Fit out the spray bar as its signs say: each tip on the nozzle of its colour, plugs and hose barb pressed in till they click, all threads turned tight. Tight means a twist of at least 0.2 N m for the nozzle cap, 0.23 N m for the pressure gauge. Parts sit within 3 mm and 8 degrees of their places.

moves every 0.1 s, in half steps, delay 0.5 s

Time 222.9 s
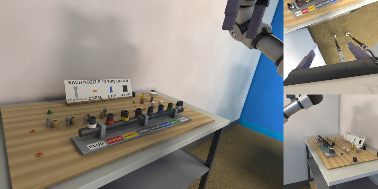C516 R553485352500600499580500560110e593466422

hold
B502502500
B508508500
B517516500
B525524500
B531530500
B536535500
B539538500
B540539500
B539538500
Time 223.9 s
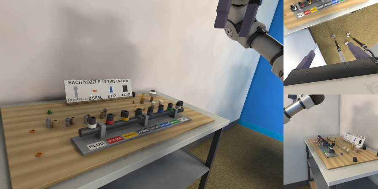C516 R544485353500600499580500560110e585466423

B536535500
B531530499
B525524499
B518518500
B511510500
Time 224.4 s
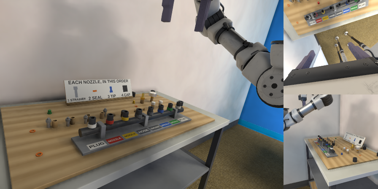C516 R516485358500600499580500560110e556466427

hold
hold
hold
hold
hold
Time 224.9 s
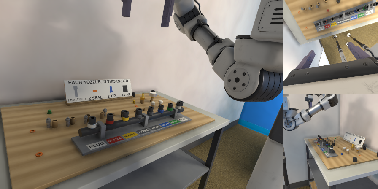C516 R498485360500600499580500560110e539466430

hold
hold
R488504504500504500460
R475514509502508501460
R459540516502516501460
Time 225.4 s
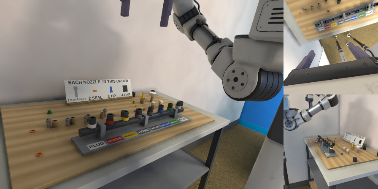C516 R499485361500600499580500560110e540466430

R447568519500524500460
R436590524500534500460
R431602526499540502460
R428606527499542502467
R428608527499542502500
R427606526499542502500
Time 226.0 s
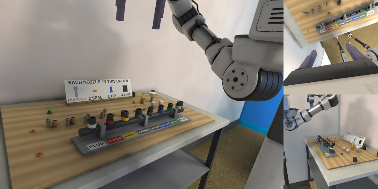C516 R492491363500600500585500552082e538469431

R424604527499542502500
R423598529499538502500
R427586526500534500500
R442560520502524501500
R462536513501514503500
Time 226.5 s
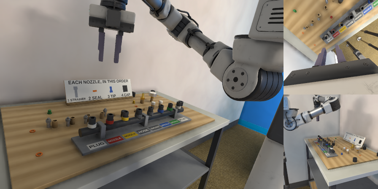C516 R474519370500600500598500518030e534478434

R482516508
hold
hold
hold
hold
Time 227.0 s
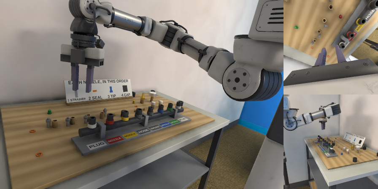C516 R456541376501600500599499489030e526486432

R491494501500508500497
R480494501500516500500
R468514500500530500500
R454540501500546500500
R441560502500564500500
R436570502499574502500
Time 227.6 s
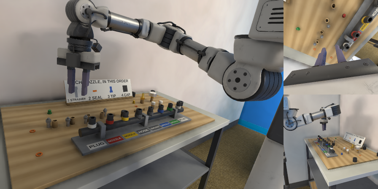C516 R455542377500600500599500487030e526486432

R439568501499572502500
R445558501499560502500
R459540500500542500500
R471524501500524500500
R485510500501510503500
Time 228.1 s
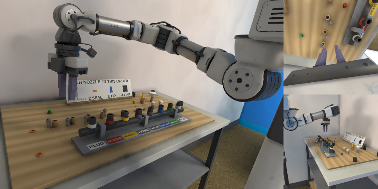C516 R443551377501600500585500447027e517490427

hold
hold
hold
R500500500500484500500
R502500501500464500500
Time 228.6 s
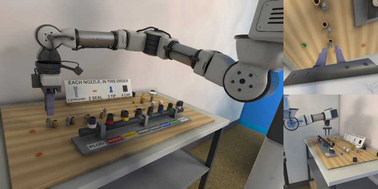C516 R432562378501600500557499418027e510494422

R502500501500442500500
R502500501500424500500
R502500501500418500500
R501500503500416500500
R502500501501416498500
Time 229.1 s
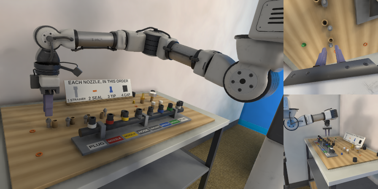C516 R432562378500600500563501422027e510495422

R502500501501420498500
R500500500500434500500
R500500500500452500500
R500500500500476500500
R500500500500492500500
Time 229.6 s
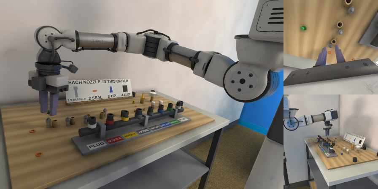C516 R432562378500600500598500482027e510497423

hold
hold
R498510499
R498520499
R498526499
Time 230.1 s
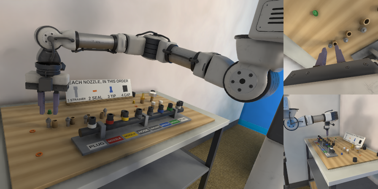C516 R432562378500600500596500526027e510498423

R498524499
R499520497
R500514500
hold
hold
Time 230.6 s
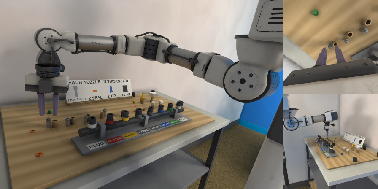C516 R432565378500600500596500527027e510500423

R500502500500500500484
hold
hold
hold
hold
hold
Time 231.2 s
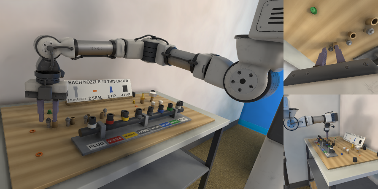C516 R432569378500600500596500527027e510501423

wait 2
R498486499
R500468500
R506444500
R515426500500498500500
R538412498500494500500
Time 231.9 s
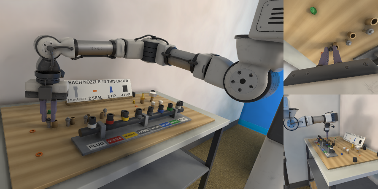C516 R432569378501600500596499527015e510501423

R565412494500492500500
R592428497500492500500
R608448495501490498500
R617470494501490498500
R622486494499492497500
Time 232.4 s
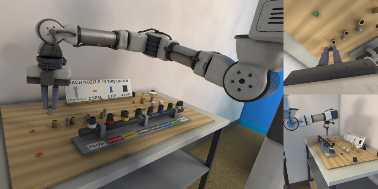C516 R436553377500600500596500529015e513493424

R616500496499492497500
R606508496499494497500
R578510495499496497500
R549508496
R522506498
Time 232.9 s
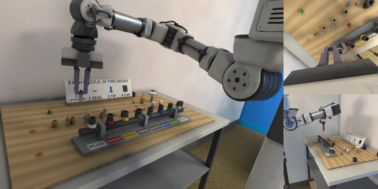C516 R464540376499600500593501536015e532485435

hold
hold
R500516500500498500500
R500530500
R500534500
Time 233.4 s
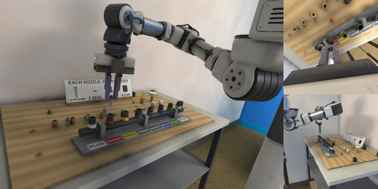C516 R482542375500600500592500540015e544485441

R500532500
R500528500
R500524500
R500522500
R500520500
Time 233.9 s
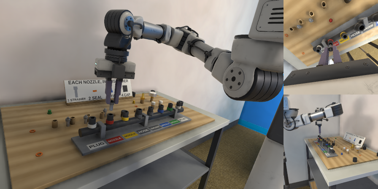C516 R482547375500600500591500540015e543487441

R500512500
hold
hold
R500502500500500500510
hold
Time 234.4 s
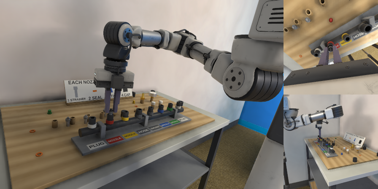C516 R482553375500600500591500540015e543490442

hold
hold
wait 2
R500490500
R500476500
R486468488
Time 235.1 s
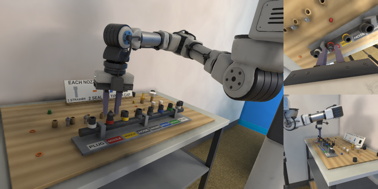C516 R482554375500600500591500540025e543490442

R458472465
R430488443500500500503
R413512427
R407532421
R405544420499498502500
R409552426
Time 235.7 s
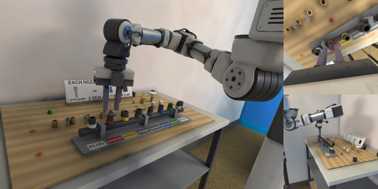C516 R481550374500600500592500540025e542488441

R419560434
R435556447
R458542465
R477526482
hold
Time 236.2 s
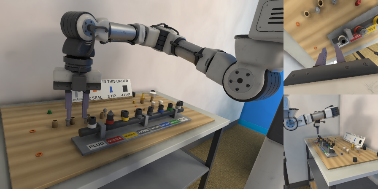C516 R456555354500600500591500541028e511491422

R499504497
hold
hold
hold
R499512502
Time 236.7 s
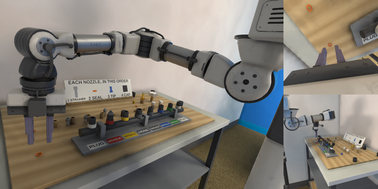C516 R444566344500600500591500541028e501497412

R499526502
R500534500
R500534500
R500526500
R500518500
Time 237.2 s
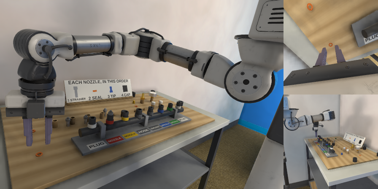C516 R444567344500600500591500541028e501498413

hold
hold
R500502500500500500483
hold
hold
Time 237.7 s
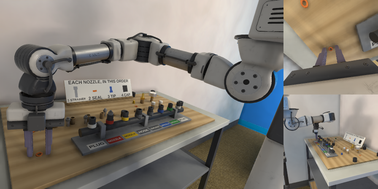C516 R444575344500600500591500541028e501502412

hold
hold
hold
R499486502
R505466504500498500500
R522444520500496500500
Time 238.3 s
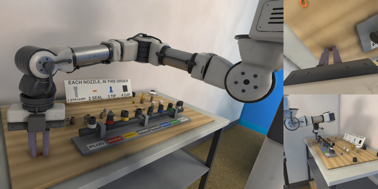C516 R444575344500600500591500541014e501502412

R545432538500494500500
R566424555500490500500
R579424565501488498500e577464566
R588430571501488498500
R591438574501488498500
R592452577501488498500
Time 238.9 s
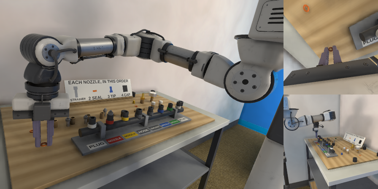C516 R447566347499600500590501543014e503498415

R587466573501490498500
R568484556501494498500
R542498535499496497500
R519502517
hold
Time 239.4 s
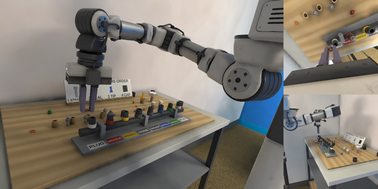C516 R471546367499600500585501553014e531487435

hold
hold
R500518500
R500532500
R500532500
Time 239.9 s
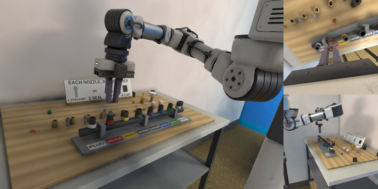C516 R482544375500600500583500556014e544488441

R500526500
R500520500
R500516500
hold
R500502500
hold
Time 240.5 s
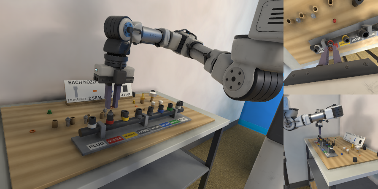C516 R482550375500600500583500556014e543490442

hold
R500502500500500500511
hold
hold
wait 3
R499490502
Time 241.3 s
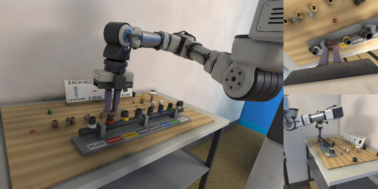C516 R482553375500600500583500556014e543491442

R499474502
R496476524500498500500
R490500561500496500500
R484536580500494500503
R484570582500492500500
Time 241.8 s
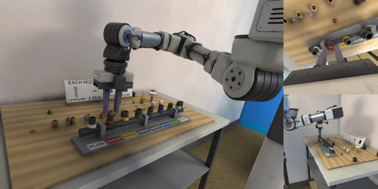C516 R482552375500600500583500556025e543491442

R488578566500492500500
R493562543
R496536520502498501500
R500514506
hold
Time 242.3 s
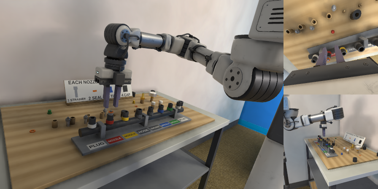C516 R479557390500600499580500560025e551496445

hold
hold
hold
R500516500
R500532500
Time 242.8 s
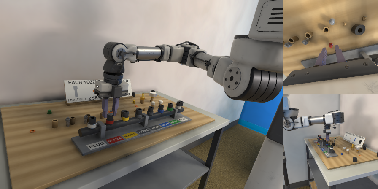C516 R478566396500600500579500562028e553500446

R500534500
R500526500
R500516500
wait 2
R500498500500500500480
hold
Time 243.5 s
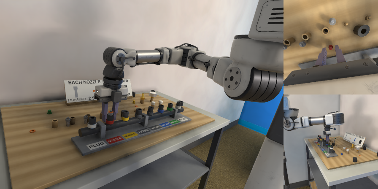C516 R478572396500600500579500562028e552503447

R500500500
hold
hold
hold
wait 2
R500500500500500500497
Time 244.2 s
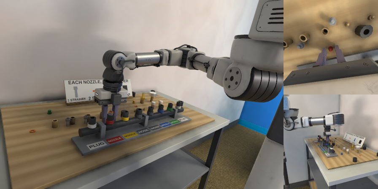C516 R478573396500600500579500562028e552504447

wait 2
R500486500
R500470496
R502448486500496500500
R504430474500494500500
R508414460500492500500
R511408446500490500500
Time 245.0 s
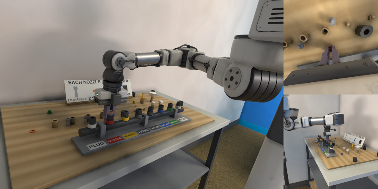C516 R478572396500600500579500562010e552503447

R511414435500490500500
R512430434501492498500
R509458445501494498500
R507486462498496499500
R503500482
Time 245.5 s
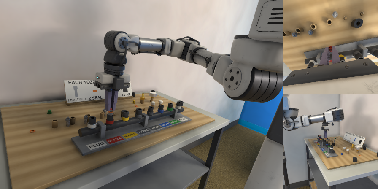C516 R480552388500600500575500566010e550493445

R500500494
hold
hold
R499516502
R499530502
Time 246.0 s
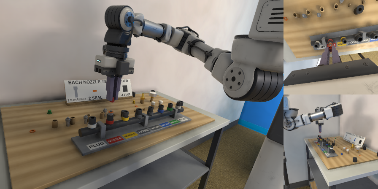C516 R482542375500600500572500570010e544487441

R500532500
R500528500
R500522500
R500516500
hold
R500502500
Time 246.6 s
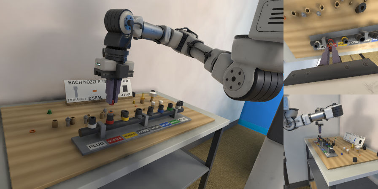C516 R482546375500600500572500570010e543489442

hold
hold
R500502500500500500513
hold
hold
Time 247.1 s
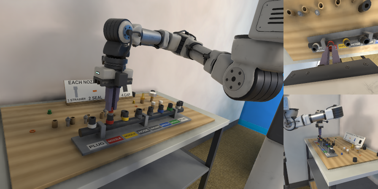C516 R482550375500600500572500570010e543491442

hold
R500500500
hold
R500492500
R500480500
R504472517
R510474545
R516490576500500500517
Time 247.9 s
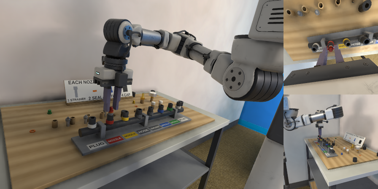C516 R482551375500600500572500570023e543491442

R522512600
R522534609
R522548609
R522556600
R520560588
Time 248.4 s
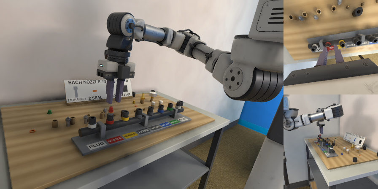C516 R484545384500600500572500570023e551490444

R515554569
R508540544
R503522523
R501508509
hold
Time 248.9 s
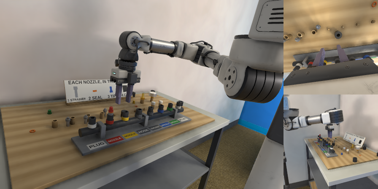C516 R490558412500600499572500570040e572500449

hold
R501508498
R501520498
R501530498
R501536498
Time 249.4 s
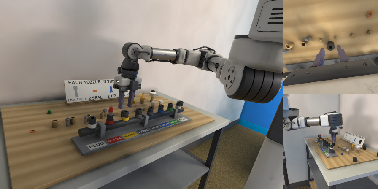C516 R491564418500600500572500570040e576503449

R500530500
R500520500
R500510500
hold
hold
R500500500500500500481
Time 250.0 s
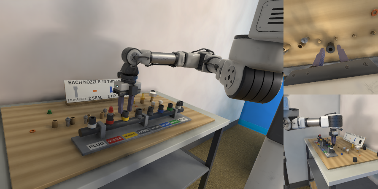C516 R491571418500600500572500570040e575506449

hold
hold
hold
hold
hold
hold
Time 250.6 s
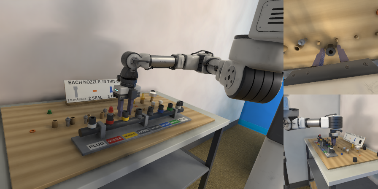C516 R491573418500600500572500570036e575507449

hold
R499484497500498500500
R497464492500490500500
R494444472500466500500
R489432448500442500500
R485424427500422500500e452470495
R481424414500410500500e438476494
R480428407501404498500e426476491
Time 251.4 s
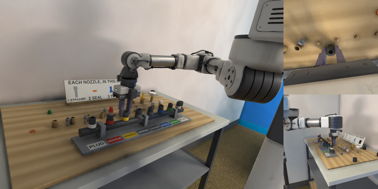C516 R491570417500600500571500571028e575505449

R480436401501404498500
R481452399500410500500
R480464405498422499500
R484482429498446499500
R489496452500468500500
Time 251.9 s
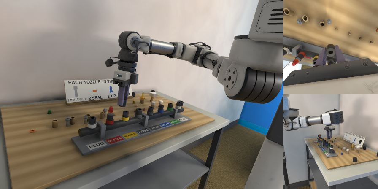C516 R487551400500600500513500599028e561497448

R495502476500486500500
hold
hold
hold
hold
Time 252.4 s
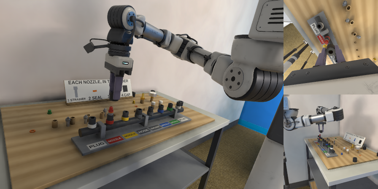C516 R482541378500600500450500587028e544494443

R500512500500496500500
R500526500500490500500
R500538500500484500500
R500542500499482502500
R500536500499488502500
R500526500500494500500
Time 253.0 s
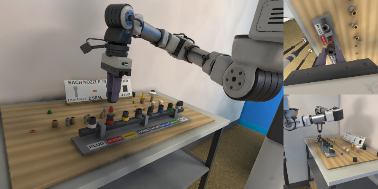C516 R482542375500600500444500583028e541495442

R500520500
R498516499
R500510500
hold
hold
